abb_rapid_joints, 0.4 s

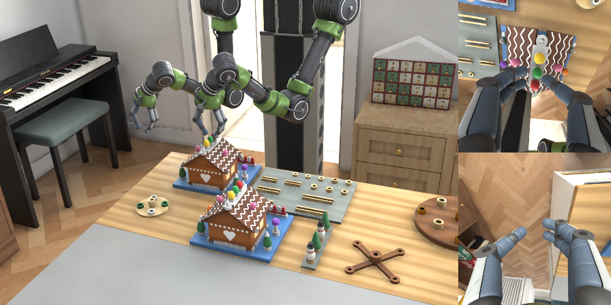R joints 26 -7 133 -37 -92 -127, 384 -445 114, 17 -12 -98, -3 99 -13, 25, tips 0 -21 146, 12 21 147, -12 21 147. L joints -30 28 106 34 -107 140, 507 -88 203, 1 1 -100, 4 -100 -1, 23, tips 0 20 145, 12 -19 147, -12 -20 147. Torso joints 565. Base. Camera 1863 635 951, -79 -39 -48, -41 91 -7
T_ROB_R: MoveAbsJ [25.6,-6.8,133.4,-36.6,-92.1,-127.2], vmax, fine, tool0;
T_ROB_R: g_MoveTo 25.0;
T_ROB_R: Set_thumb [0.0,-21.4,145.6];
T_ROB_R: Set_index [11.5,20.7,146.9];
T_ROB_R: Set_middle [-11.5,20.6,147.0];
T_ROB_L: MoveAbsJ [-29.6,28.4,106.0,34.0,-107.1,139.7], vmax, fine, tool0;
T_ROB_L: g_MoveTo 22.5;
T_ROB_L: Set_thumb [0.0,20.2,145.3];
T_ROB_L: Set_index [11.5,-19.2,146.9];
T_ROB_L: Set_middle [-11.5,-19.6,146.7];
Set_torso [565.4];
Set_base [0.0,0.0,0.0];

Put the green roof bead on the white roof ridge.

T_ROB_R: g_MoveTo 25.3;
T_ROB_R: Set_thumb [0.0,-21.9,145.6];
T_ROB_R: Set_index [11.5,21.0,146.8];
T_ROB_R: Set_middle [-11.5,21.2,146.9];
T_ROB_L: MoveAbsJ [-19.5,23.4,118.0,34.4,-109.2,142.7], vmax, fine, tool0;
T_ROB_L: g_MoveTo 23.8;
T_ROB_L: Set_thumb [0.0,20.8,145.2];
T_ROB_L: Set_index [11.5,-20.3,146.9];
T_ROB_L: Set_middle [-11.5,-20.3,146.7];
